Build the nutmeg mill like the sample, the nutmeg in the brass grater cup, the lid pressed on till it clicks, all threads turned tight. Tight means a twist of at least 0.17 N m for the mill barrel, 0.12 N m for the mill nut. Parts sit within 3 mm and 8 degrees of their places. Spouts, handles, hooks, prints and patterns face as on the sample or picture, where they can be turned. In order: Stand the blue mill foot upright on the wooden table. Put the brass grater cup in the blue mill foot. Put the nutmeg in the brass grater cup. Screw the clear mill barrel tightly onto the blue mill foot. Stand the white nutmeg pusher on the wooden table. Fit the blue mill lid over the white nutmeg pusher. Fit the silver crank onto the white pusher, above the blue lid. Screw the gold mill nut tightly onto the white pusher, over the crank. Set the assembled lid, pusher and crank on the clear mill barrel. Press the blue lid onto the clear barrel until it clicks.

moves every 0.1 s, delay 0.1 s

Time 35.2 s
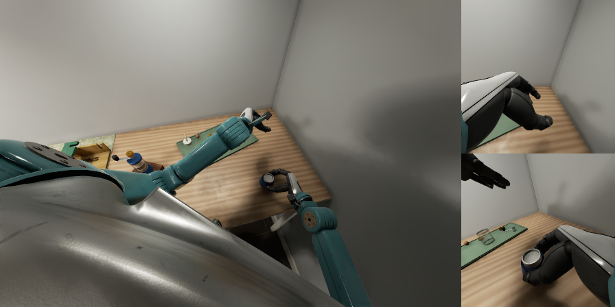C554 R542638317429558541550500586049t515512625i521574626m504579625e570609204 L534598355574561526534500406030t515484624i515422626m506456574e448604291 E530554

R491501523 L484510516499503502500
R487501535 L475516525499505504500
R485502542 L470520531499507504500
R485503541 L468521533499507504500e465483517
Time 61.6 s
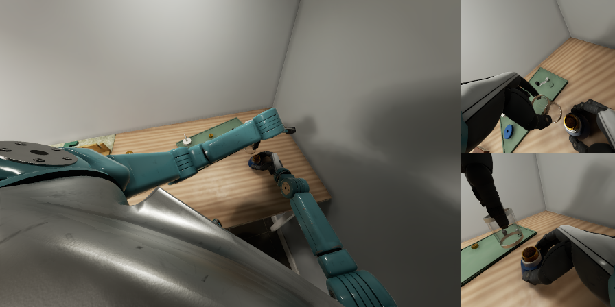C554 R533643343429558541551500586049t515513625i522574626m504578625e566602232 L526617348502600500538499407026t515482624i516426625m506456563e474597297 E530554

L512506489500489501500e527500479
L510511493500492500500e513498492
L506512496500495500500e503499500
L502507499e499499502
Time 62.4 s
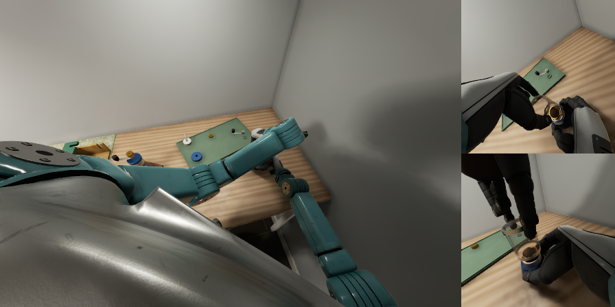C554 R533643343429558541550500586049t515513625i521574626m504578625e567602232 L531622343500600500552500415026t515482624i516426625m506456563e481597292 E530554

L500502499500500501500
L501504499500500502500e500499504
L501505500e498498506
L500505501e497499505
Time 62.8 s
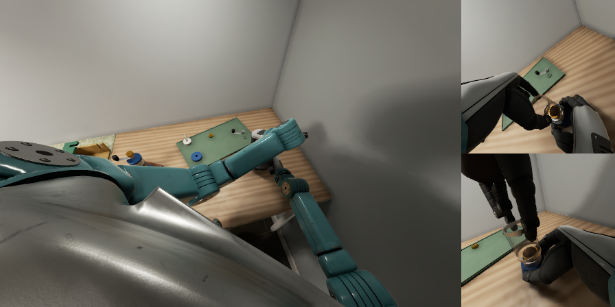C554 R533643343429558541550500586049t515512625i521574626m504578625e567602232 L531623343499600500552501415026t515482624i516426625m506456563e480596293 E530554

L500505500e497499504
L500505500e496499504
L500505500e496499504
L500505500e497500504
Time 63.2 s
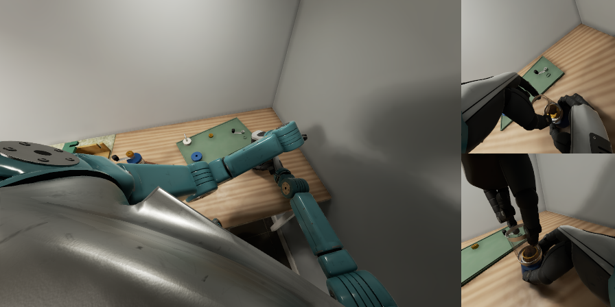C554 R533643343429558541550500586049t515513625i521574626m504578625e567602232 L531626343499600500552501415026t515482624i516426625m506456563e479596295 E530554

hold
hold
hold
hold
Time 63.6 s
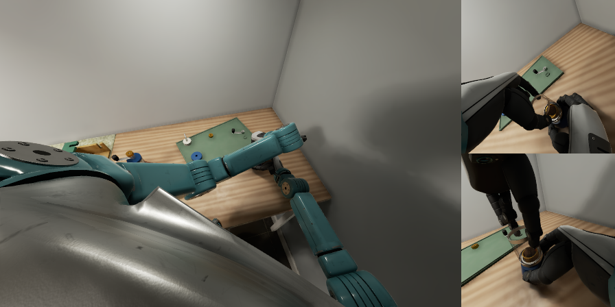C554 R533643343429558541550500586049t515512625i521574626m504578625e567602232 L531626343499600500552501415026t515482624i516425625m506456563e479596296 E530554

L500502500
hold
L500502500
R500500500 L500500500
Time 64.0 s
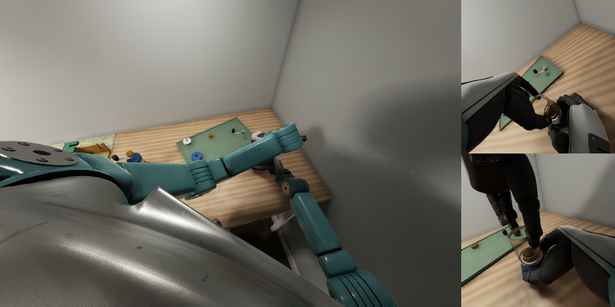C554 R533643343429558541550500586049t515512625i521574626m504578625e567602232 L531626343499600500552501415026t515482624i516426625m506456563e479596296 E530554

hold
hold
hold
hold
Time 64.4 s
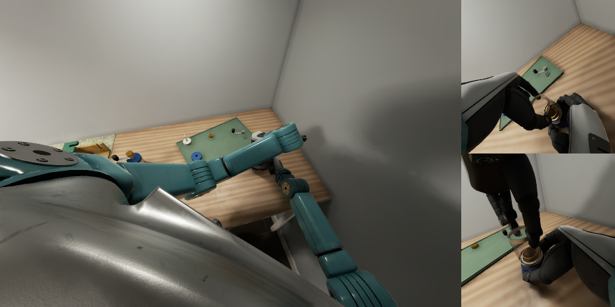C554 R533643343429558541550500586049t515512625i521574626m504578625e567602232 L531626343499600500552501415026t515482624i516426625m506456563e479596296 E530554

hold
L500501500500523500500
L500501500500546500500
L499500500500555500500e445506515
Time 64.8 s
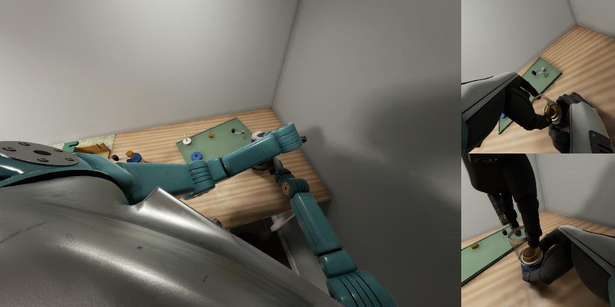C554 R533643343429557541551500586049t515512625i521574626m504578625e566602232 L531626343498600500531501405026t515482624i516426625m506456563e470598297 E530554

L500501500500556500500
L500501499500556499500
L500500499499556499500
L500500499499557500500e459477526
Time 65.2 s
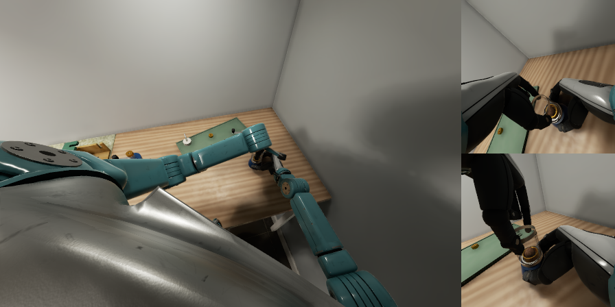C554 R533643343429558541551500586049t515512625i521574626m504578625e567602232 L531627343499600501451501413026t515482624i516426625m506456563e448595305 E530554

L500501499500556500500
L499501500499555499500
L499501500499554499500
L499501501499553499500
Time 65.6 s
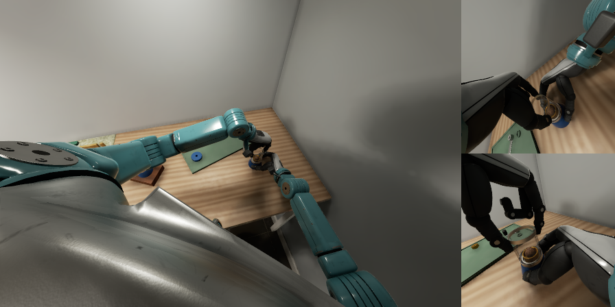C554 R533643343429558541550500586049t515512625i521574626m504578625e567602232 L531627343499600502403500477026t515482624i516426625m506456563e440584317 E530554

L499501501499553500500
L500501501499554500500
L500501501500555500500
L500501501500556500500
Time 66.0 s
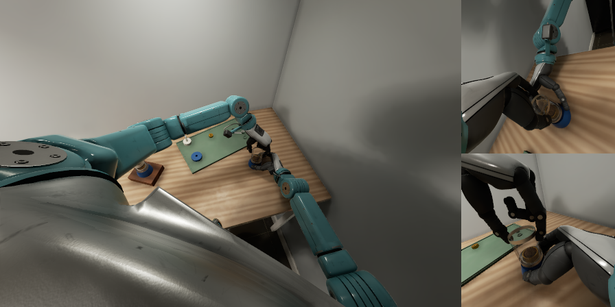C554 R533643343429558541551500586049t515512625i521574626m504578625e567602232 L531627343501600501415500553026t515482624i516426625m506456563e453576323 E530554

L500501500500555500500t501486498i501513498m500499500
L500501500500537500500t500494499i500506499
L500500500500515501500t500501500i500499500m500501500
Li500499500m500501500
